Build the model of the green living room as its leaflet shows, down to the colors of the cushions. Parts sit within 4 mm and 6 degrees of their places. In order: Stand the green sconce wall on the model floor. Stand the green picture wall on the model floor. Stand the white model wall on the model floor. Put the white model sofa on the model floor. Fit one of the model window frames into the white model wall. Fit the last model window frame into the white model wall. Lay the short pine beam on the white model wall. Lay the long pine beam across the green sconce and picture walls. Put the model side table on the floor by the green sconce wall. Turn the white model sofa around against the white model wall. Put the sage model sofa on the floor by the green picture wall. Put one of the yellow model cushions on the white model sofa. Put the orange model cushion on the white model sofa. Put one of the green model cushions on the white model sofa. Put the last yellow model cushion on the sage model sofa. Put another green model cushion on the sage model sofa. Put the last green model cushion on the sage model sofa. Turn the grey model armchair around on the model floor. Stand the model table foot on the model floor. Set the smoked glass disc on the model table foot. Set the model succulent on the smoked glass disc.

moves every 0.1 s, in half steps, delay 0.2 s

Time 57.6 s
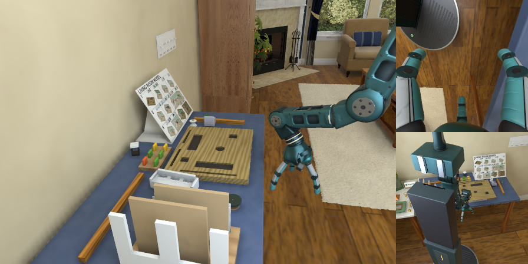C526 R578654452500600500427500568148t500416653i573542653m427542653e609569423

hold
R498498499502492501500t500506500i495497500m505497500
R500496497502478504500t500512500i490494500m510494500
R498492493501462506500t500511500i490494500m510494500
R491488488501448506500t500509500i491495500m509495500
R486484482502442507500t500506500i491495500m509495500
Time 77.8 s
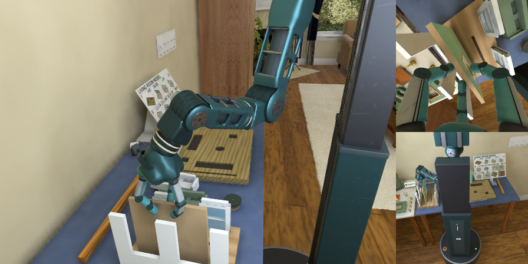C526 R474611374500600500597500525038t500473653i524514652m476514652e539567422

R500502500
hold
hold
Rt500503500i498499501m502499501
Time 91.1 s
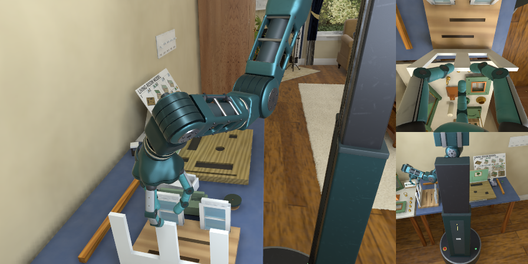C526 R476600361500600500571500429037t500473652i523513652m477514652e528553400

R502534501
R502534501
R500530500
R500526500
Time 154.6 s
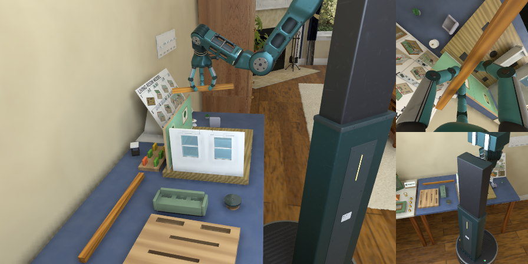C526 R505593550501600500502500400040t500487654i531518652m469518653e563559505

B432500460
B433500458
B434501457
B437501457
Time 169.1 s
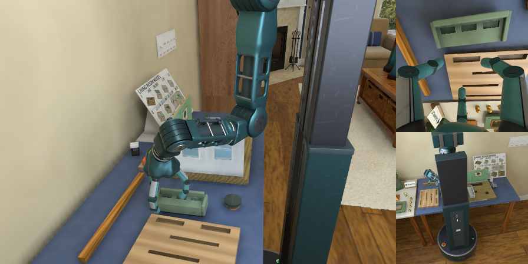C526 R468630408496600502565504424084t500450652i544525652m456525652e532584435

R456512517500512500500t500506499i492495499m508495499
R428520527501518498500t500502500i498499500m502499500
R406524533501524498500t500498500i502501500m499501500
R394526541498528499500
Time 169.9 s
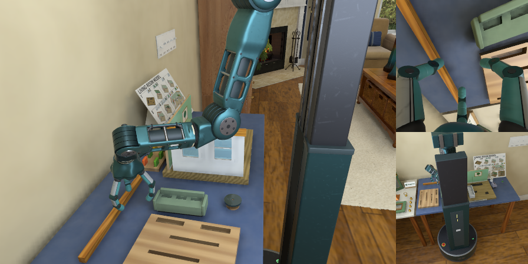C526 R436639421500600501541501409081t500451652i542524652m458524652e505578427

R458516518500518500500
R481510508500510500500
hold
R500500500
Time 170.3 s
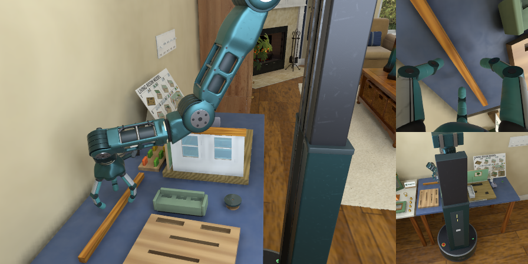C526 R425642426500600500528500404081t500451652i542524652m458524652e493572426

hold
R500502500
R497514500
R497526500
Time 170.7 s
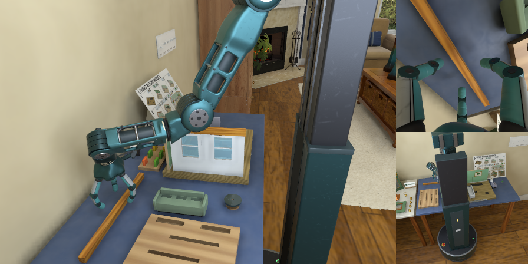C526 R425643426500600500528500404081t500451652i542524652m458524652e493572426

R498532499
R500536500
R500532500
R500526500
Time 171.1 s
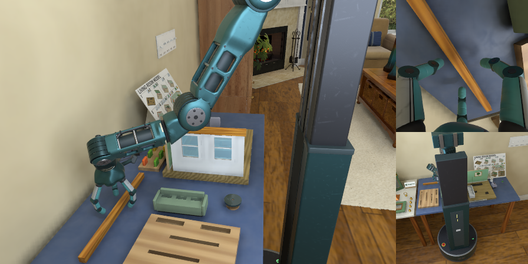C526 R425648426500600500528500404081t500451652i542524652m458524652e491571425

R500518500
R500510500
hold
hold
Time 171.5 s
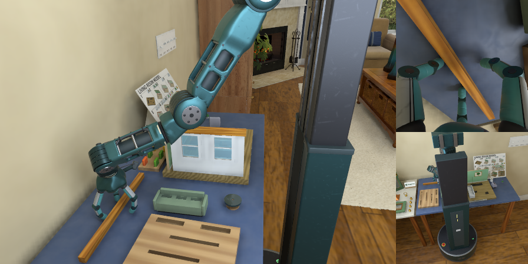C526 R425654426500600500528500404081t500451652i542524652m458524652e488569425

hold
R500500500t500514500i492495501m509495500
Ri495497502
Ri494497502m509495500
Rt500504500i493496501m506497500
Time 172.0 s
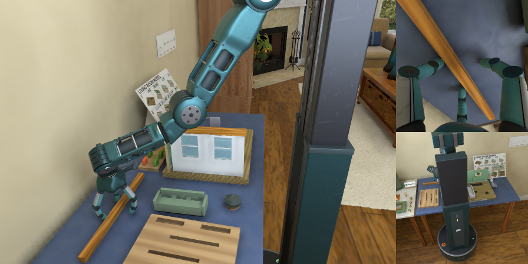C526 R425654426500600500528500404077t500454652i541524652m459523652e488569425

Ri492495501
Ri491495500
Ri491495499
Ri491495499
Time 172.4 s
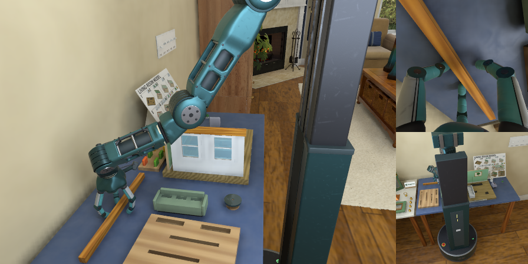C526 R425654426500600500528500404055t500465652i531518655m469518652e488569424

Ri491495499
Ri491495499
Ri491495498
Ri491495497
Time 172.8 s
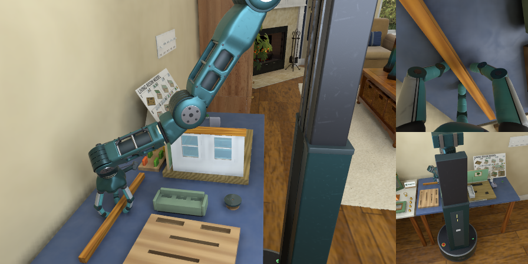C526 R425654426500600500528500404047t500465652i522513654m469518652e488569424

Ri491495497
Ri491495497
Ri491495497m501499500
R500496500i491495496
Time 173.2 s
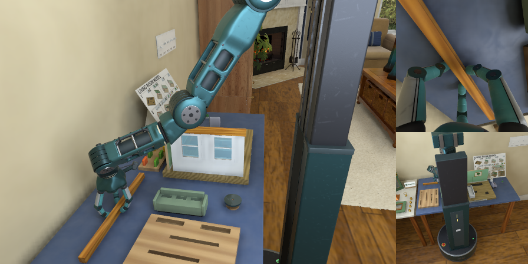C526 R425654426500600500528500404041t500465652i514508652m469518652e488569424

R500492500t500501500m502499500
R500486500t500502500m503498500
R500480500
R502480501t500503500m504498499
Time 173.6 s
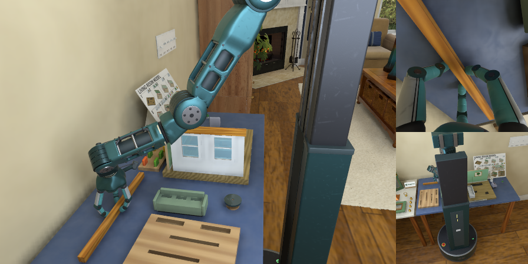C526 R425653426500600500528500404041t500464653i513507653m469518653e489570425

R502482501
R500488500
hold
hold
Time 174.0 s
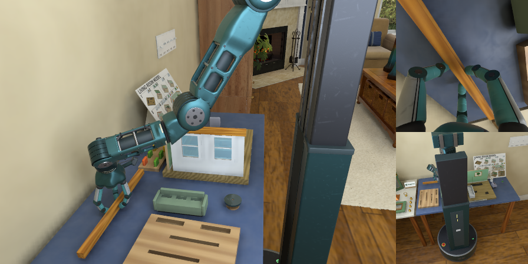C526 R425648426500600500528500404040t500465653i513508653m470518653e491571425

R501482508
R506460522498498499500
R514448547
R521444570497500498500
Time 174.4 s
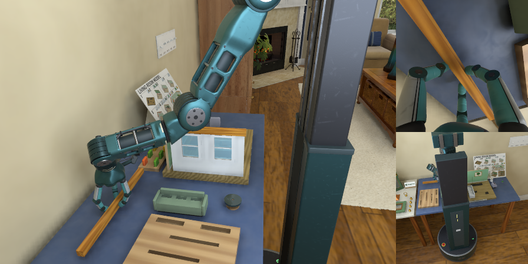C526 R425645427500600500529500404040t500465653i513508653m470517653e493572427

R526442589
R531440600500500497500
R533440604
R535440604
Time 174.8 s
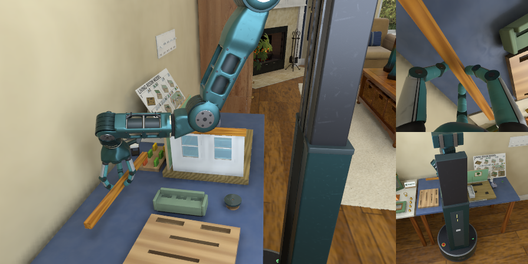C526 R429634441501600498529498404040t500465653i513508653m470517653e499576433

R538442604501500498500
R537442602
R539446599
R538450594501500498500
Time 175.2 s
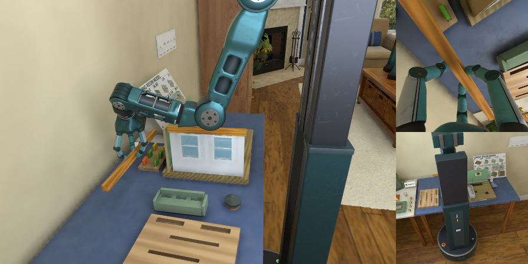C526 R437621464502600498529498404040t500465653i513508653m470517653e505578440

R541452591
R542452589503500500500
R546454587
R552456586503500502500
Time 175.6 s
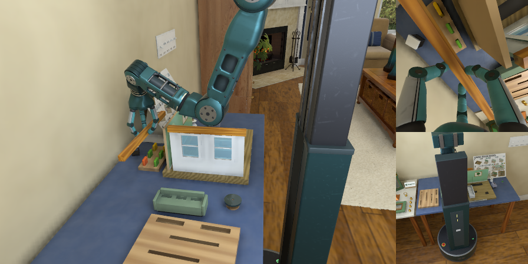C526 R446610485502600498529498404040t500465653i513508653m470517653e506578448

R556462587
R563468588504500501500
R565482582
R562496569502500501500
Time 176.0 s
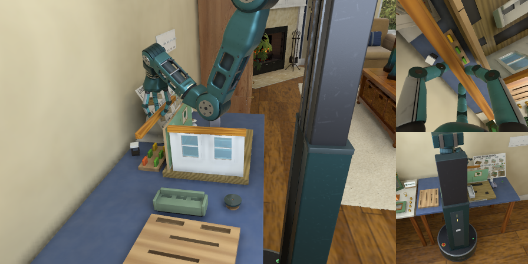C526 R457600505501600500529499404040t500465653i513508653m470517653e507577456

R550508550500500503500
R537514531500498503500
R519512515
hold
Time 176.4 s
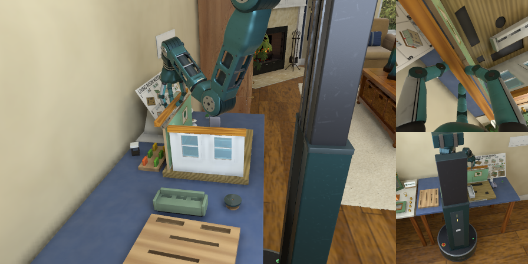C526 R471599521499600501530501404040t500465653i513508653m470517653e513577462

hold
hold
hold
R504502498
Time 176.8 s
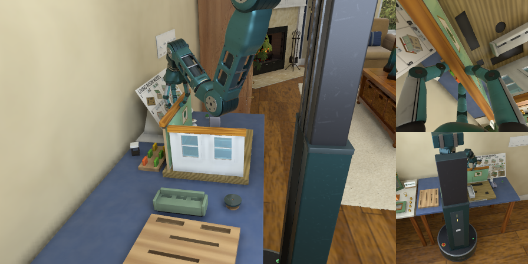C526 R472600522499600501530501405040t500465653i513508653m470517653e514578461

R507506498
R506506499
R503506500
R500508500
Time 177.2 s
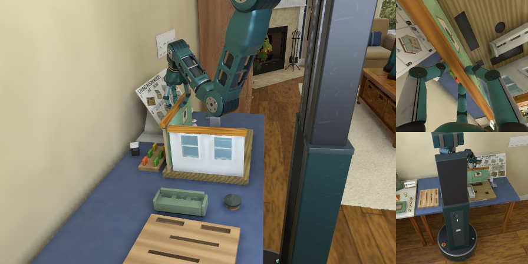C526 R473601522499600501530501405040t500465653i513508653m470517653e515578461

R500512500
R500514500
R500514500
R500510500
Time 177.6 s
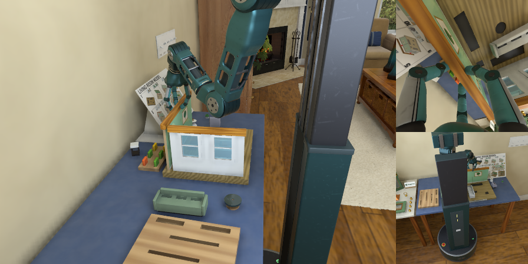C526 R473603522499600501530501405040t500465653i513508653m470517653e516578460

hold
hold
Rt500500499i496498498m500500499
Rt500501500i499500500m500500501
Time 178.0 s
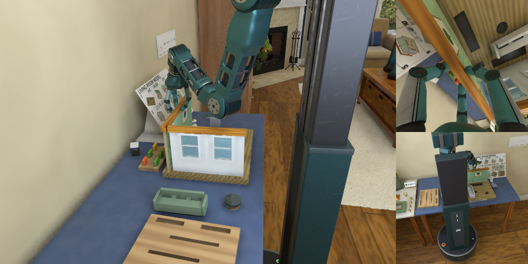C526 R473605522499600501530501405041t500465653i514508653m469518653e516579459

Rt500499500i501500500m499500500
Rt500498500i501501500m499501500
Rt500497500i502501500m498501500
Rt500497500i502501499m497502500
Rt500493500i511506500m493504500
Rt500488500i520511500m489506500
Rt500485500i525515500m486508500
Rt500491500m491505500
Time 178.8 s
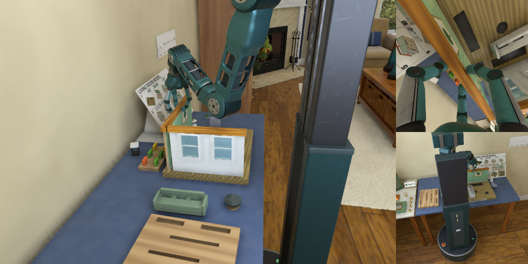C526 R473605522499600501530501405054t500459653i520512653m464521653e516579459

Rt500497499m497502499
Rt500502499m501499499
Rm503498500
Rm502499500
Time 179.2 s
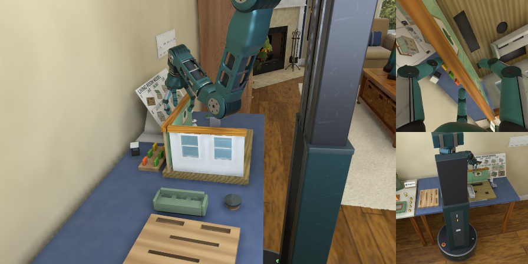C526 R473605522499600501530501405086t500448653i542524653m454526653e516579459

hold
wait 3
R500490500
R501472498
R498462499
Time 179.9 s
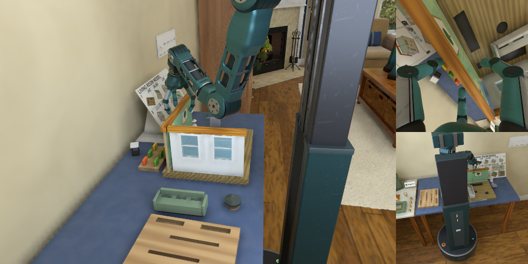C526 R473604522499600501530501405083t500449652i543525653m457525652e516578460

R496460499500498500500
R483460499501496498500
R463460499501492498500
R438456497500488500500
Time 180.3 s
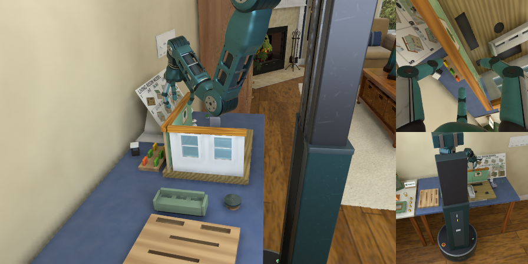C526 R472596522499600502532502405083t500449652i543525653m457525652e512577463

R420450495497484500500
R415448495498484499500
R418450494500486500500
R432458495502488501500
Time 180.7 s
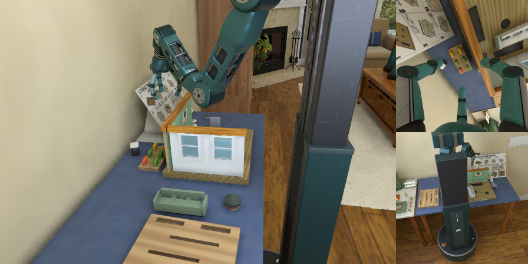C526 R458586521499600501540501408083t500449652i543525653m457525652e504572468

R452468496500492503500
R471480495499496502500
R488492499500498500500
hold
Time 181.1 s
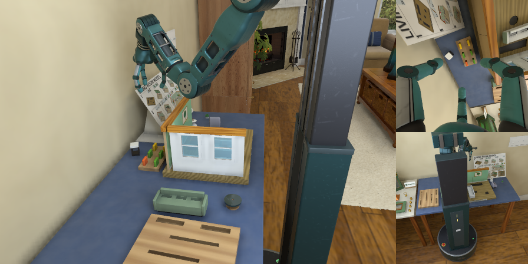C526 R445578520499600501547501412083t500449652i543525653m457525652e493565472

hold
hold
R500506500
R500518500e500518500
R500534500e500536500
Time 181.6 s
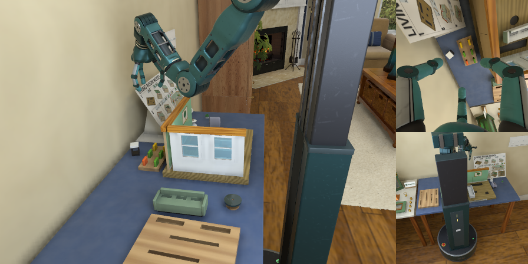C526 R444578520499600501548502412083t500449652i543525653m457525652e492564472

R500544500e500544500
R500544500e501544498
R500538500e500540500
R500524500e498528503
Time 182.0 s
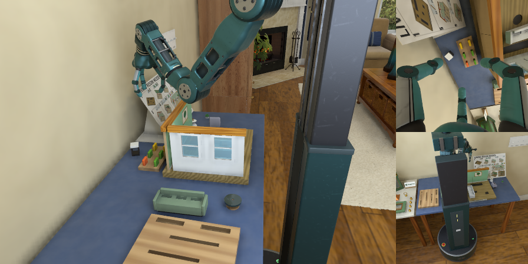C526 R444585520499600501548502412083t500449652i543525653m457525652e492570472

hold
hold
hold
hold
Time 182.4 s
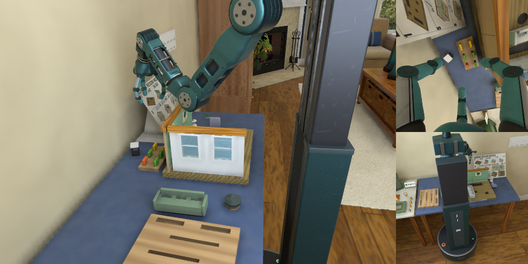C526 R444590520499600501548502412083t500449652i543525653m457525652e491576472

hold
R487520500502504501500t500505500i496497500m504497500
R474544500503510502500t500511500i491495500m509495500
R459570501506514502500t500512500i490494500m510494500
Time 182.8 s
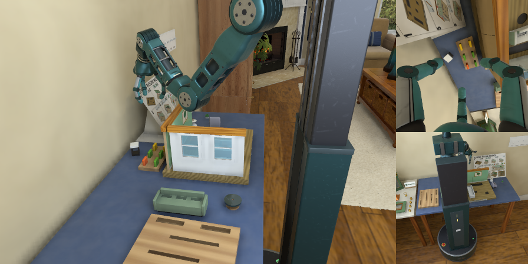C526 R444590520499600502547502412083t500450652i543525653m457525652e492576472

R446590501510518503500i494496500m506496500
R439606500512522504500t500505499i492495498m508495498
R436614501513524505500t500501500i498499500m502499500
R442608500512522507500t500502500i496498499m503498499
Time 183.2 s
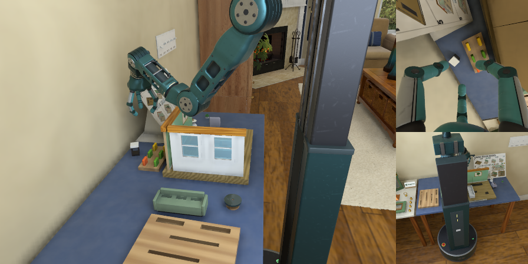C526 R432611521498600508534508406059t500462652i533519652m467519652e491579466

R449596500512518507500t500510498i488493497m512493497
R463576504509516505500t500500501i500500501m500500501
R478554506506512502500t500506499i493496498m507496498
R490526503504506501500t500497502i506503502m495503502
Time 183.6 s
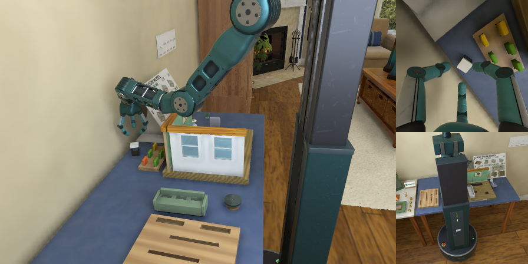C526 R422630521497599515521515403044t500468651i525514651m474515650e487577463

Rt500498501
R500500500
hold
hold
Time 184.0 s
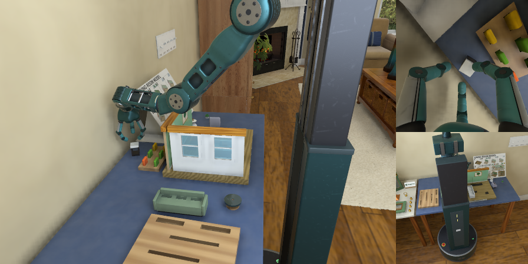C526 R420635522497598517517518403050t500466653i529517652m471517652e483574464

R502512501
R503524502
R502528501498502499500
R500528500
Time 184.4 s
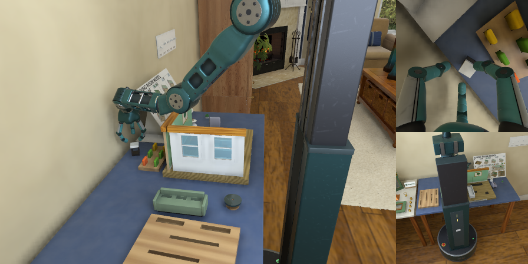C526 R420637522497598517517518403053t500465653i530517653m470517652e483574464

R500526500
R501522498
R500514500
R500508500
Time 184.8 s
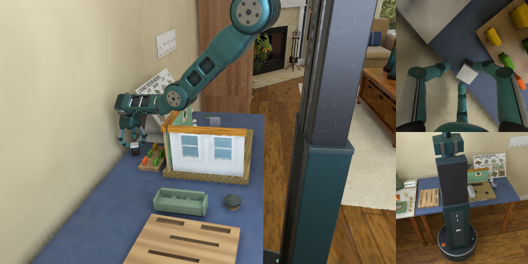C526 R421644522497599517516517403053t500465653i530517653m470517652e481572465

R499504502
hold
R500500500
hold
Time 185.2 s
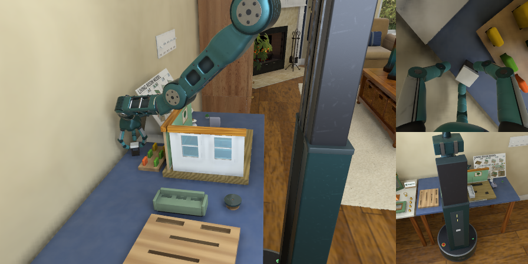C526 R420645522497599517516517403053t500465653i530517653m470517652e480571465

Ri497498501m503498501
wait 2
Ri496498501m503498501
Ri496498500m504498500
Ri495497500m504498500
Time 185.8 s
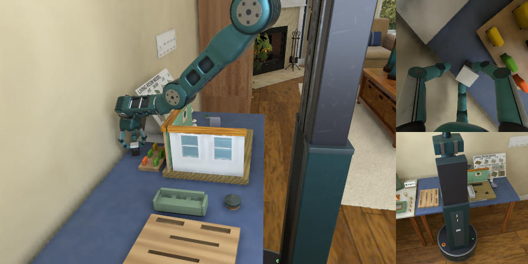C526 R420645522497599517516517403049t500465653i527516654m473516653e480571465

Ri495497499m505497499
Ri495497499
hold
hold
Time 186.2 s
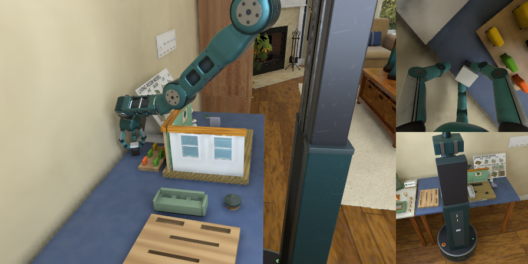C526 R420645522497599517516517403045t500465653i524514654m475514654e480571465

R500496500
R500490500
R500486500
R500482500
R500480500
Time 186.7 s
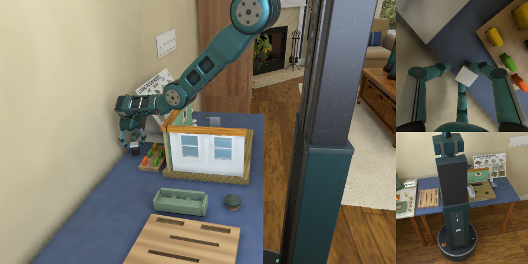C526 R420643522497599517516517403045t500465653i524514654m475514654e481572465

R500480500
hold
hold
R500500500
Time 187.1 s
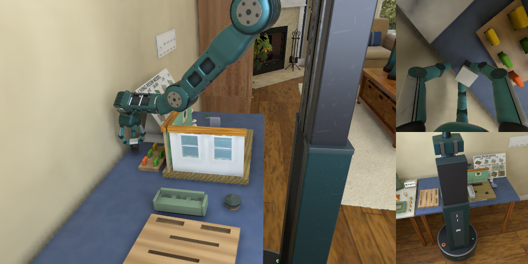C526 R420639522497599517516517403045t500465653i524514654m475514654e482573465

R500498500
hold
R503496500
R508482499501504498500
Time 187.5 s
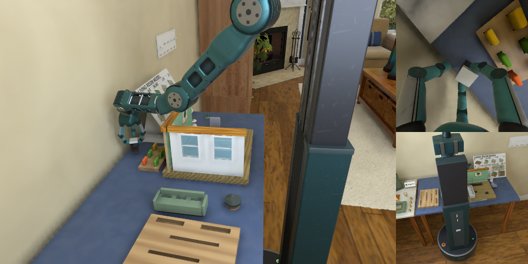C526 R420639522497599517516517403045t500465653i524514654m475514654e482573464

R517464498501510498500
R528442494501518498500
R536426490500526497500
R538420487498528499500
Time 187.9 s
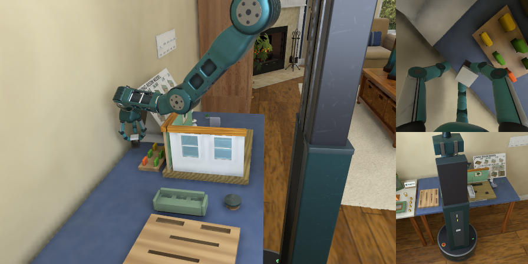C526 R423634521499598518511518402045t500465653i524514654m475514654e484574464

R538426487500528500500
R533440490500522500500
R522458492498514499500
R511478496498508499500
